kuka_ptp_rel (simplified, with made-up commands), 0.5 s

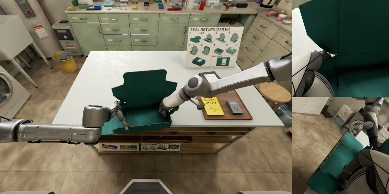R joints 82 56 -120 103 -32 18 84, 505 -121 857, 9 1 -100, -16 99 0, 4, tips 17 39 133, 23 59 135, 6 60 135, -11 60 130. L joints 40 57 -82 133 9 -64 130, 483 101 857, -2 -55 -84, -94 -28 21, 104, tips 6 38 115, 25 -143 111, 7 -142 112, -11 -144 108. Torso joints 757. Base. Head 0 50. Camera 132 0 1451, 64 0 -77, 0 -100 0

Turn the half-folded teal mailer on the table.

R: PTP_REL {A1 -0.38, A2 -0.67, A3 1.02, A4 -1.67, A5 0.00, A6 3.33, A7 -2.37}
R: GRIP(6.4)
R: SET_thumb({thumb_x -2.0, thumb_y -29.9, thumb_z 13.0})
R: SET_index({index_x 0.9, index_y 19.0, index_z 7.9})
R: SET_middle({middle_x 0.2, middle_y 6.5, middle_z 2.5})
R: SET_ring({ring_x -0.1, ring_y 3.3, ring_z 0.9})
L: PTP_REL {A1 -2.25, A2 12.02, A3 1.82, A4 2.97, A5 3.42, A6 8.44, A7 1.47}
L: GRIP(103.5)
L: SET_index({index_x -0.5, index_y -0.9, index_z 0.4})
